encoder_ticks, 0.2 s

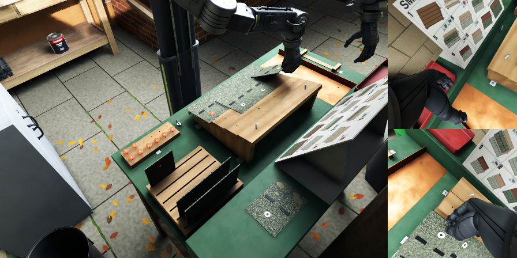R joints 69 -4 -101 66 67 -72 79, 455 113 978, -50 3 -87, 86 -4 -50, 0, tips 13 32 104, 21 43 106, 5 44 105, -9 36 47, -19 36 42. L joints 54 33 -46 57 62 -74 -7, 616 281 1036, -34 0 -94, -88 34 32, 60, tips 12 -3 105, 18 -75 105, 3 -76 105, -10 -76 102, -23 -76 91. Torso joints 925. Base. Camera 892 -677 1625, -53 38 -76, 65 75 -8
2833,2006,901,2802,2806,1234,2952,0,13,32,104,21,43,106,5,44,105,-9,36,47,-19,36,42,2667,2424,1529,2696,2755,1208,1965,60,12,-3,105,18,-75,105,3,-76,105,-10,-76,102,-23,-76,91,925,0,0,2048

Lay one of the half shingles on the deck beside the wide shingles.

2786,1977,922,2699,2775,1261,2890,0,14,38,102,19,38,104,5,40,103,-9,36,47,-19,35,43,2667,2425,1530,2697,2755,1207,1965,60,13,-4,105,18,-75,105,3,-76,105,-10,-76,102,-23,-78,91,925,0,0,2048
